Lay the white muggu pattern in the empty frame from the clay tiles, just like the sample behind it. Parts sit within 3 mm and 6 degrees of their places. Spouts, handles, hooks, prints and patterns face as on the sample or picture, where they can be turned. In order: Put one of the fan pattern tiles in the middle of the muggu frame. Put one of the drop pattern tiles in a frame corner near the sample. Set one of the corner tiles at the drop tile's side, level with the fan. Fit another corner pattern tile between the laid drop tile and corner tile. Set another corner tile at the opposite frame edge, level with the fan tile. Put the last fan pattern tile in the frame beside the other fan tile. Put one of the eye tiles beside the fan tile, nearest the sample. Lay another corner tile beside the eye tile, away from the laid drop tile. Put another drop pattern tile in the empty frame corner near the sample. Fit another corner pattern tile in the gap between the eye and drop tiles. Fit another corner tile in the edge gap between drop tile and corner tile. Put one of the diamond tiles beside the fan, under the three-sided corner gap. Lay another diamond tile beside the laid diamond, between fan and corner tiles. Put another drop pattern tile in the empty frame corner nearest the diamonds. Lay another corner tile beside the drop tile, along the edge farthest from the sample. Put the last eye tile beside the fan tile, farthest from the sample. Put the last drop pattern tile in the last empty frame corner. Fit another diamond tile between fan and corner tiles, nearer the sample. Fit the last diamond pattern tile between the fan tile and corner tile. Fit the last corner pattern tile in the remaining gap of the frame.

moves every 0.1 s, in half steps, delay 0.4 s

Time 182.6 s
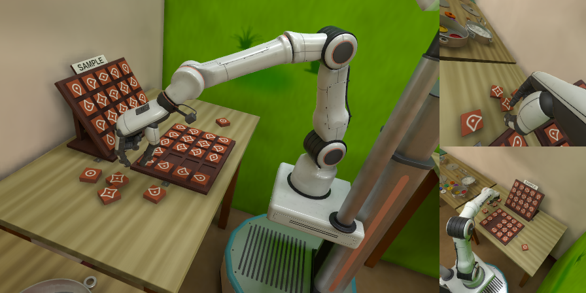C534 R455632411493600500405493468012t521542676i522590678m509561602r486557591l470556582e586539450

R491500487497490500500t499491501i499509501m500500501r500500501l500500501
R483504475499482499500t500484500i499517500
R473510465500474497500t500483500i499519500
R469518458499468499500
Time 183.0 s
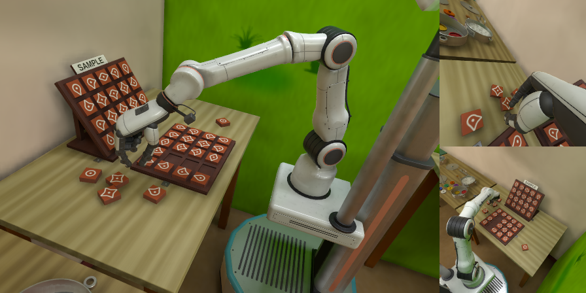C534 R455632410494600501405495468005t522547676i523585678m509562605r486557593l470555584e585539449

R467530455497466497500
R469530458497468497500
R471524462496472498500
R479514471497478500500
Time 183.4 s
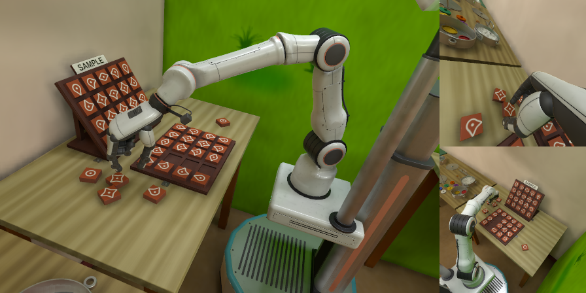C534 R452633405495600501410496456028t521532677i521600678m509562606r486557594l469555585e579542448

R488506484497488500500
R496500493497494500500
hold
R503500500
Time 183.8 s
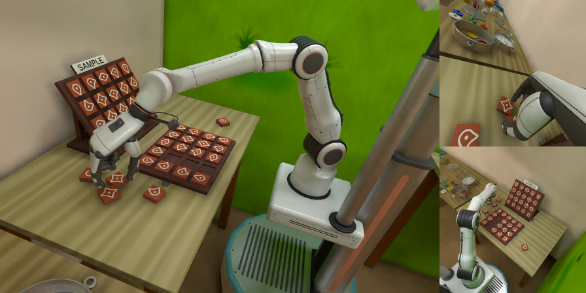C534 R445640396498600500423498436036t521527677i521606678m509562606r486557594l469555585e566549445

hold
hold
hold
R500502500
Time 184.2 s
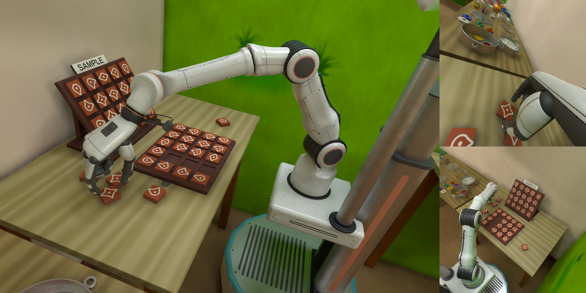C534 R443641393499600499428498431036t521527677i521606678m509562606r486557594l469555585e562551444

R496510496500500503500
R496518493500498503500
R499522496
R500518500
R501508501
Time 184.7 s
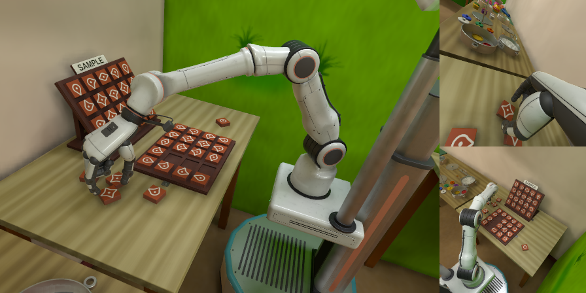C534 R443641393499600498427498431036t521527677i521606678m509562606r486557594l469555585e562551444

hold
hold
hold
hold
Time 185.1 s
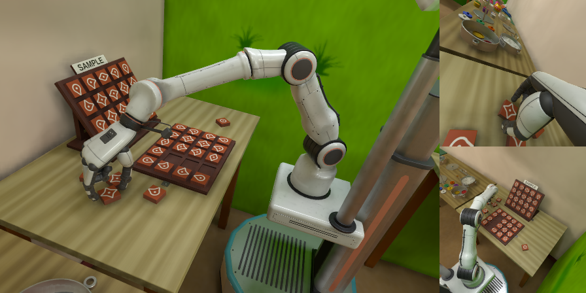C534 R442646392498600499428497431036t521527677i521606678m509562606r486557594l469555585e560553444

R503498500500502500500t500507500i500494500
Rt500512500i500489500
R503496500500502500500t500513500i500487500
R501496501500502500500t500502500
R501498501499504501500t501503499i501495499m500500499r500500499l501500499
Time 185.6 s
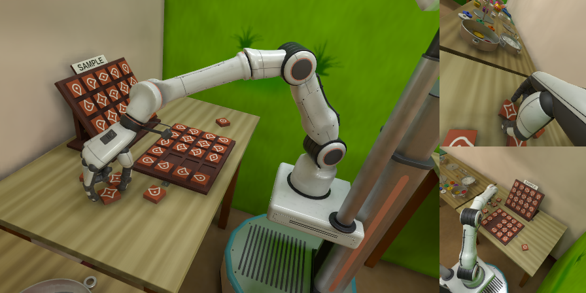C534 R442646392497600498428497431035t521527677i521606678m509562606r486557594l469555585e560552444

Rt501509497i502491497m500500496r500500496l501501496
R503498503500502500500t501514497i502489497m500499495
R503494500500502500500m500500495r500500496l501501496
R503472500500502500500t501514497i501487497m500500495r500500496l501501496
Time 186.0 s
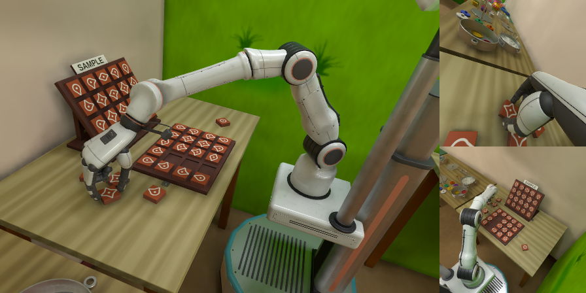C534 R442646392498600498427497432026t521533677i521599679m509562605r486557594l469555585e560552444

R504448504500502500500m500500495r500500496
R517440522501508501500m500500496r500501496l500501497
R532446541501516501500t501513498m500500496r500501496l500501497
R549458563500532503500m500500496r500501496l500501497
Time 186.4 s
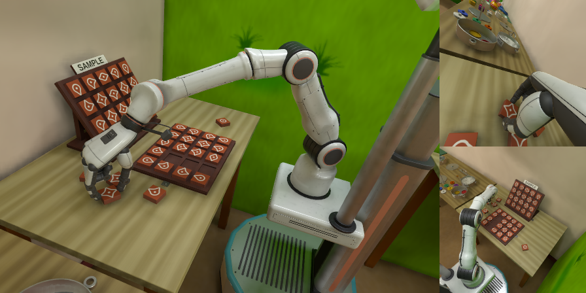C534 R442646392497600498425497434025t521534676i522599678m509561600r486557589l470556580e561552444

R560470578500544503500m500500496r500501496l500501497
R564486579503548503500
R561496579504548502500m500502498r499502497l500501498
R559500576506546500500
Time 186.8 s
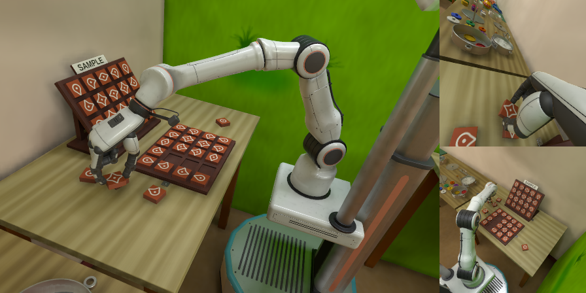C534 R446634398496600498419496441025t521534677i521599678m509562594r486558584l470558576e568547446

R557498575506546500500
R559498576506546500500m500501499r500502499
R560498581506548500500
R557510578506546500500
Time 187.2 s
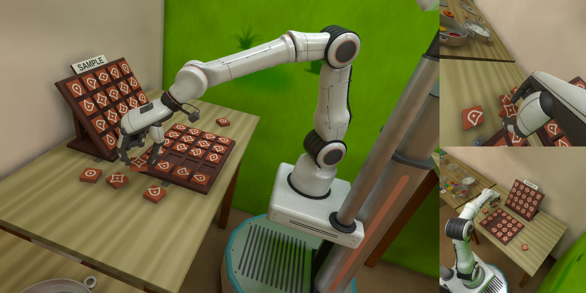C534 R459632415493600500404494473025t521534677i521599678m509563590r486559580l469559573e588539451

R553532570507544499500
R543542559507536499500
R525532537504522499500
R513514518504510499500
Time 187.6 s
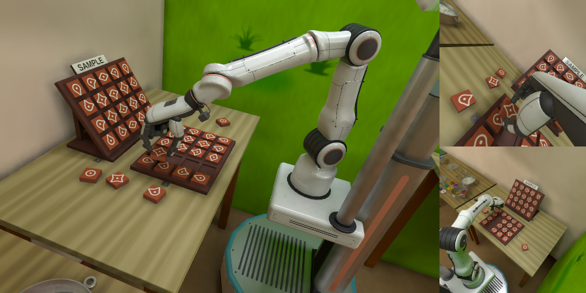C534 R471632431493600503401493507026t521534677i521599678m509564589r486561579l469559572e603536454

R505506506
hold
hold
hold
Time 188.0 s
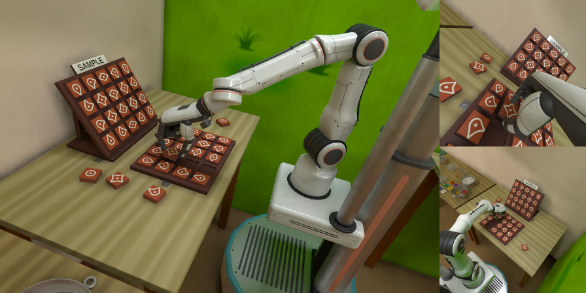C534 R478639442494600506404492529026t521534677i521598678m509564589r486561579l469559572e608535455

hold
R501508499501498499500
R501516499503498497500
R501514499
R503508497
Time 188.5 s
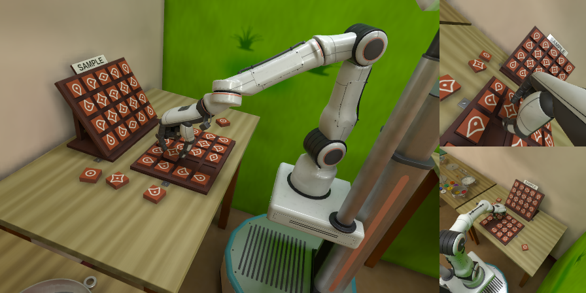C534 R479639442494600508405492529026t521534677i521598678m509564589r486561579l469559572e608535455

R504504502494498503500
R504504507488498505500
hold
hold
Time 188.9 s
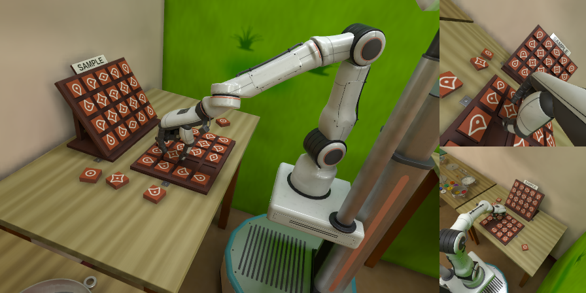C534 R479642442496599510404493528026t521534677i521598678m509564589r486561579l469559572e606535454

R501502501499500501500
Rt499513497
hold
hold
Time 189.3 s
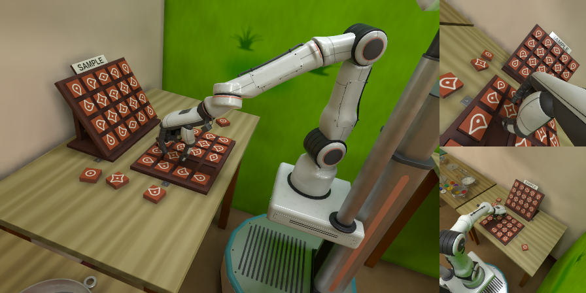C534 R479643442494600504404493528026t522534677i521599678m509564589r486561579l469559572e607535455

Rt500507499i501494499
Rt501500500i500500501
R501500501499500501500t500499500i500501500
Rt500498500i500501499
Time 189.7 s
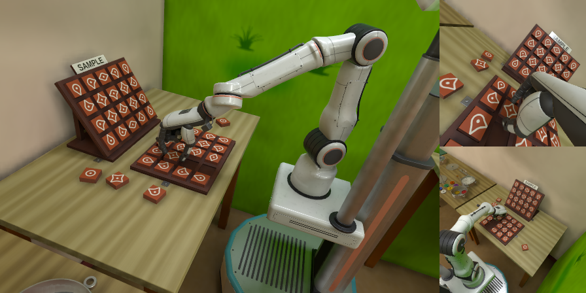C534 R479643442493600503404493528026t521534677i521598678m509564589r486561579l469559572e608535455

R501486501500500500500t500498500i500502499
R501464501t500497500i500503500
R492452491503502500500t500494500i500505500m500498506r500498505l501497503
R476460476501506499500t500495500m500499508l501496505
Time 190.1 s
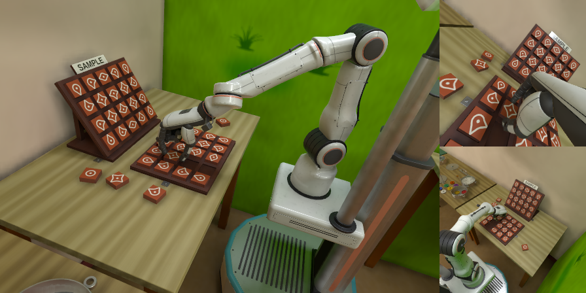C534 R479643442493600503404493528028t522533677i521600678m509564589r486561579l469559572e608535455

R455474457500512497500t500497500m500499508r500497510l501497507
R439490442497516497500m499500509
R430498432497518497500m499499508r500500505
R428500430499518499500r500500503l500500502
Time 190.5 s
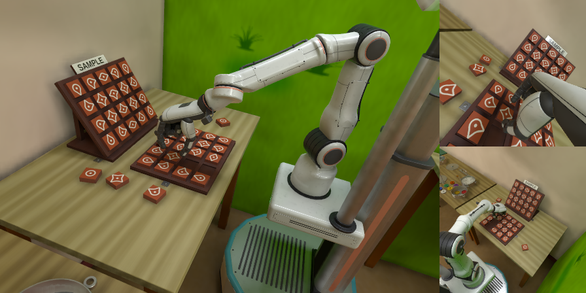C534 R478636440493600504405492529034t521528677i521604678m509563592r486560582l469558574e610535455

R427498429497518500500m500500503r500500503l500500502
R427498429497518500500l500500502
R432508435497516500500r500500502l501500503
R442528442497514500500
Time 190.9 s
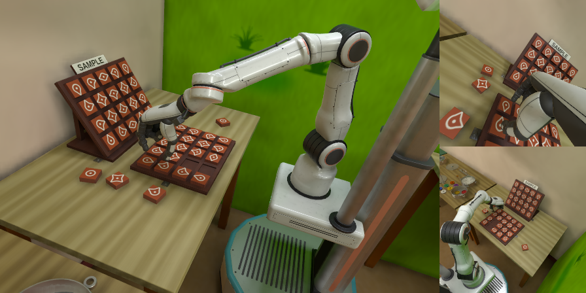C534 R465634427496600503409495540036t521527677i521606678m508562603r486558590l470556580e595537450

R457534458497510500500
R474526475499506501500
R492510491
R499500499
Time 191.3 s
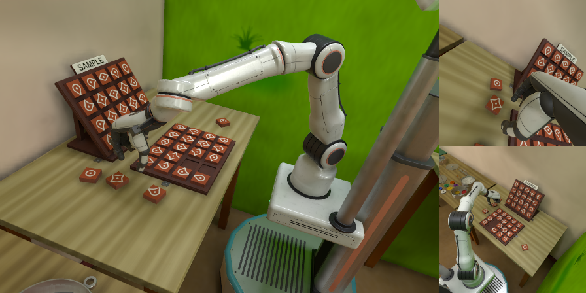C534 R449635412498600502415498552036t521527677i521606678m509562605r486558593l470555583e575544440

R501496501499500501500
hold
hold
hold
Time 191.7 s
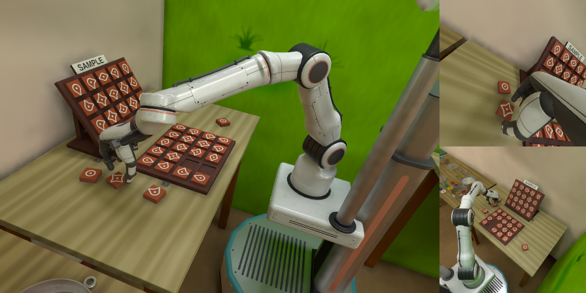C534 R444641407499600502417498556036t521527677i521606678m509562605r486558594l470555584e566550435

R497504503499502501500
R490512507500504503500
R490520507500504503500
R496522504
R501516501
R501508501
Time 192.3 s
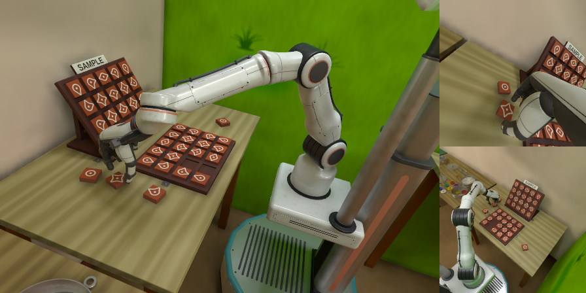C534 R444641407498600501417498556036t521527677i521606678m509562605r486558594l470555584e566550435

hold
hold
hold
hold
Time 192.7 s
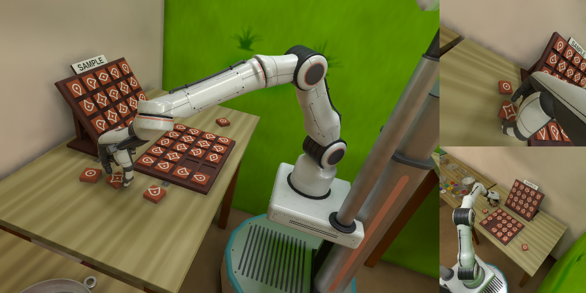C534 R442645408497600501419497558036t521527677i521606678m509562605r486558594l470555584e564552434

Rt500506500i500495500
R503498500500498500500t500512500i500490500
R503498500500496500500t500512500i500489500
Rt500499500i500489500
R503498503500498500500t500501499i501498499
R501498501500496500500t500507498i501494498m500500497r500500497l500501498
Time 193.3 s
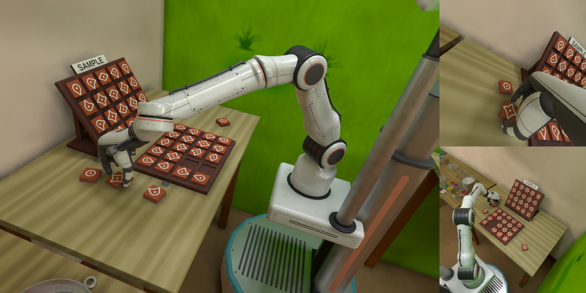C534 R442646408497600501418497558032t521530677i521604678m509562605r486558594l470555584e564552434

Rt501515497i501493498m500500495r500500496l501500496
R503492500499498501500i501491498r500500496l501501496
R503472500i501489498m500500495r500500496l501501496
R507448505m500500496r500500496l501501497
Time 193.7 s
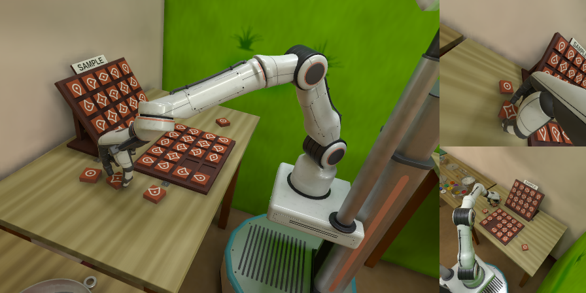C534 R442646408497600501417497556027t521532677i522598678m509562605r486558594l470555584e564552435

R528440515501500501500m500500496r499500496l500501497
R554448529503498500500m500500496r499501496l500501497
R580460543504492499500m500500496r500501496l500501497
R599470556504486499500m500500496r500501496l500501497
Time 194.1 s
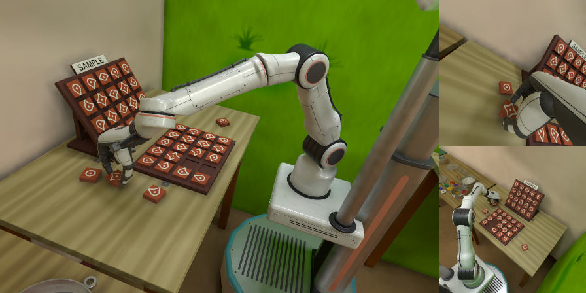C534 R442642408497600501416497555025t521535676i522600678m509562599r486558588l470557579e565551435

R609484560504482499500m500501496r500501496l500501497
R613494562504482499500
R612500560506482497500m500502498r499502498
R608504559507482499500
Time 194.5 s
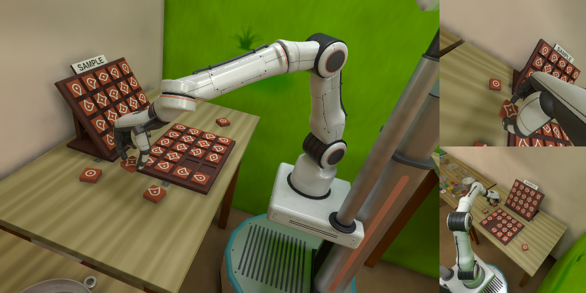C534 R455633415496600503414495551025t521535676i521599678m509562594r486558583l470558575e577543441

R599522556506482497500
R584542548503486497500
R555538531503492497500
R528520515501496499500
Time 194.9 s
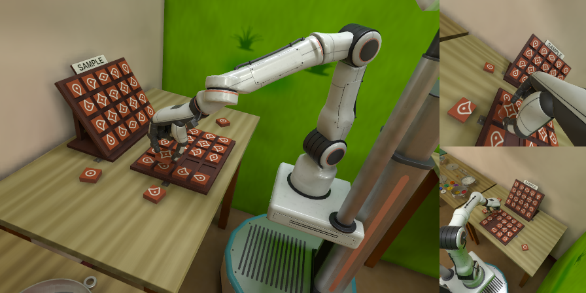C534 R478631428495600506408493538025t521535676i521599678m509564590r486560580l469559573e602536452

R511506506
hold
R500498500501500499500
hold
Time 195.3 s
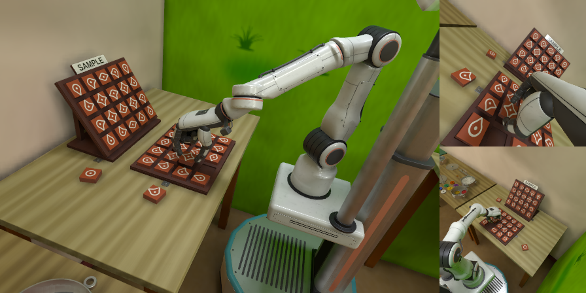C534 R493638437494600508405492529026t521535676i521599678m509564590r485560580l469559573e619536458

hold
hold
R503506500501502501500
R504514499501504501500
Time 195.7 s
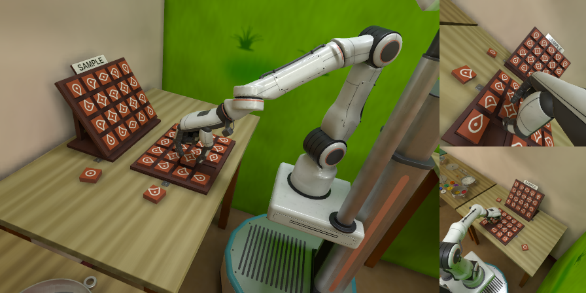C534 R494639437495600508405492529026t521535676i521599678m509564590r485560580l469559573e620536459

R504514499
R504508499
R504504502494500503500
R503504506488500505500
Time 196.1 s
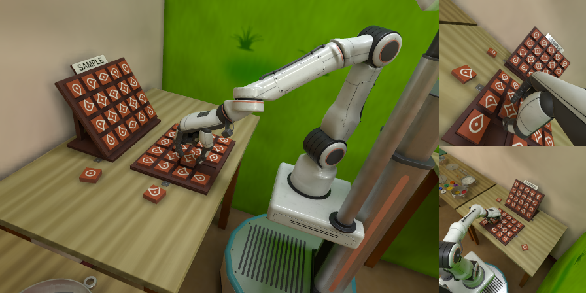C534 R494640437494599509405492530026t521535676i521599678m509564590r485560580l469559573e620536459

R503502506490500504500
hold
hold
hold
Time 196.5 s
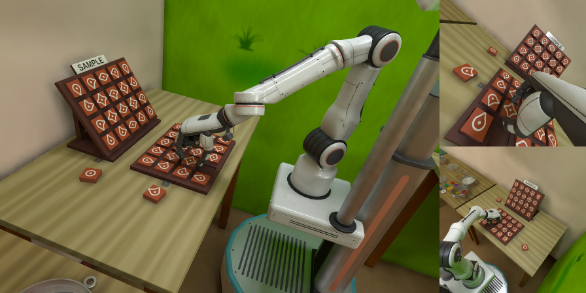C534 R495642436493600506405492531026t521535676i521599678m509564590r485560580l469559573e620536459

hold
Rt501506499i501494499
R501498501499500501500t500501500i500499500
Rt500499500i500501500
R501496501t500498500i500502500
R501484501t500498500i500502500
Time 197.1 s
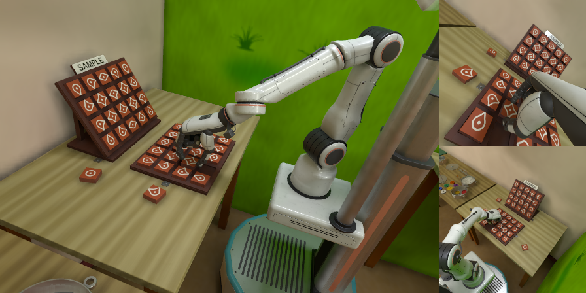C534 R495642437492600503405492531026t521535676i521599678m509564590r485560580l469559573e621536459

R501462501t500494500i500505500m500499504r500499502l500499502
R495454491501500499500m500498509r501496505l500499504
R486464472501502499500t500496500m500497511r500498508l500498504
R474480451500504497500t500498500m500499510l501498508
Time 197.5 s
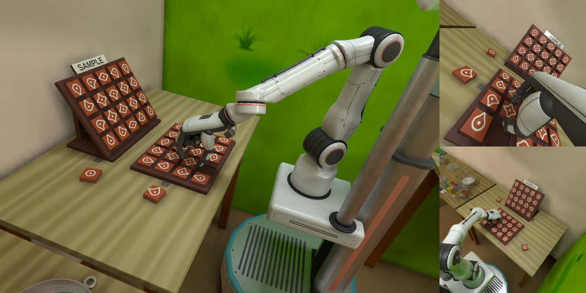C534 R495642437492600503405491531028t521533676i521601678m509564590r485560580l469559573e622536459

R463490433499506496500m500500506r500500504
R460498423499506496500m500501504r500500503l501499505
R458500419497506497500r500500503
R458500419497506497500r500500503l501500502
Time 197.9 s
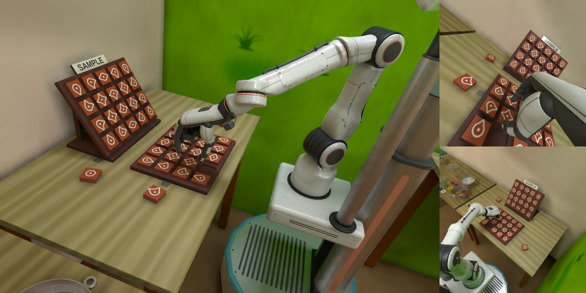C534 R493634433492600503406491532034t521528676i521605678m509561600r486557586l469557577e623536460

R458500422497506497500r500500503l501500502
R461510427496504498500r500500503
R463528433496504498500
R474534451
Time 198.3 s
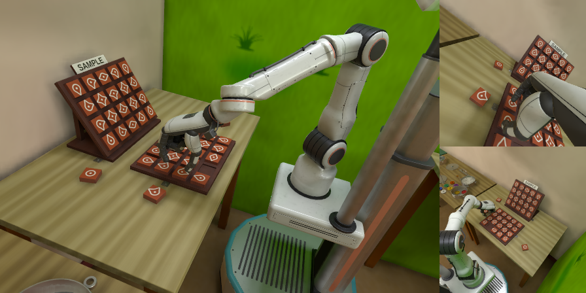C534 R484633416495600503407495537035t521527676i521606678m509562605r486557591l469556583e608535454

R486524472497502500500
R496510490
hold
hold
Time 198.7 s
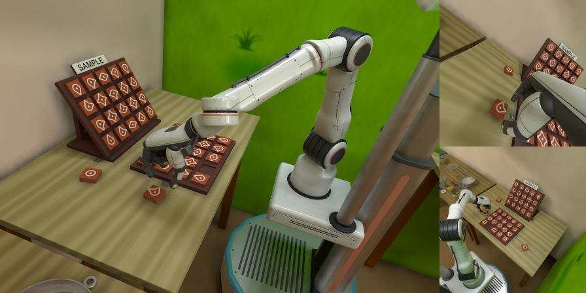C534 R476638400498600502409498541035t521527676i521606678m509562605r486557594l470556585e593538444

R501498501
hold
hold
hold
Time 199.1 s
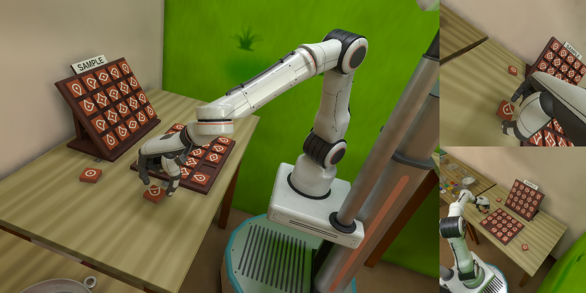C534 R475640397498600501409498541035t521527676i521606678m509562605r486557594l470556585e589539441

R497504503501502501500
R490514504501504504500
R490522504
R496524504501502501500
R500518503
hold
